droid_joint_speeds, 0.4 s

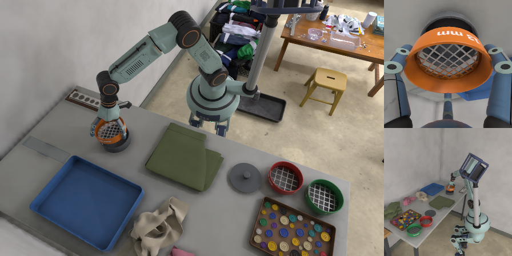R joints 47 16 93 13 47 -70, 397 -392 100, 20 -18 -96, 94 31 14, 135, tips 0 -75 148, 66 38 147, -65 37 147. Torso joints 104. Base. Camera 901 114 968, -56 -14 -82, -23 97 0

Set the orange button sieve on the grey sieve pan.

[-0.03, 0.04, 0.13, 0.03, -0.18, -0.02, 0.16, 0.000, 0.000, 0.000, 0.000, 0.000, 0.000, 0.002, -0.003, 0.001, 0.000, 0.000, 0.000, 0.000]
